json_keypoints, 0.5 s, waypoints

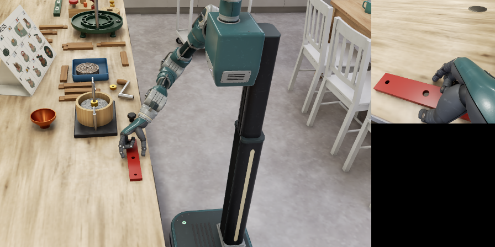R 396 132 931, -4 62 -79, 100 5 -2, 40, tips 15 9 125, 15 84 126, 6 44 74, -10 40 66, -21 39 60. Base. Camera 440 1370 1959, -15 -80 -58, -99 15 6
{"arm": {"points": [400.9, 57.8, 1024.9, 365.9, 130.4, 931.1, 425.3, 133.4, 930.1], "thumb": [15.1, 9.4, 124.8], "index": [15.1, 84.2, 125.6], "middle": [6.0, 43.8, 74.4], "ring": [-9.8, 40.0, 66.3], "little": [-21.5, 39.5, 59.9]}, "base": [0.0, 0.0, 0.000]}

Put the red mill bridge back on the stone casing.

{"arm": {"points": [400.5, 59.1, 1017.7, 367.3, 131.8, 924.0, 423.1, 134.7, 923.1], "thumb": [15.3, 13.5, 124.7], "index": [15.2, 79.3, 125.6], "middle": [6.0, 43.8, 73.7], "ring": [-10.6, 40.1, 65.8], "little": [-20.8, 38.8, 59.0]}}
